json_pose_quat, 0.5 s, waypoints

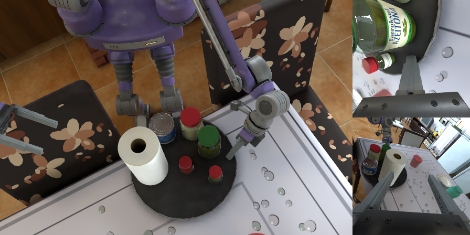R 508 -157 344, 32 88 -35, 90 -17 40, 80. L 502 305 43, 27 -47 -84, -62 58 -53, 0. Camera 849 217 1133, -41 -6 -91, 7 99 -10
{"right": {"position": [0.508, -0.157, 0.344], "rotation": [0.218, -0.554, -0.606, -0.528], "gripper": 0.080}, "left": {"position": [0.502, 0.305, 0.043], "rotation": [0.040, -0.361, 0.888, -0.282], "gripper": 0.000}}

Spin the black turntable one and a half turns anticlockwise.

{"left": {"position": [0.407, 0.260, 0.039], "rotation": [0.009, -0.296, 0.936, -0.192]}}
